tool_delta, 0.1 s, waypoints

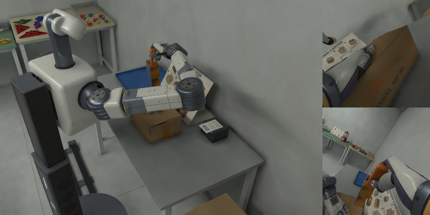R -38 693 1374, -33 82 46, -32 -56 77, 16, tips 17 28 124, 25 59 126, 10 58 125, -10 44 56, -22 42 51. L -79 1087 1371, 45 89 -8, -89 45 9, 28, tips 50 -105 75, 27 -144 96, 5 -153 102, -18 -145 98, -39 -122 86. Base. Camera 1154, 0 59 80, 100 0 0

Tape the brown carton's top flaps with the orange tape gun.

R498572546518498502484t503544478i495477490m495482490r500500500l500500500 L502512513491503499498t499500501i500500500m500505506r502512510l500502500 B500500500
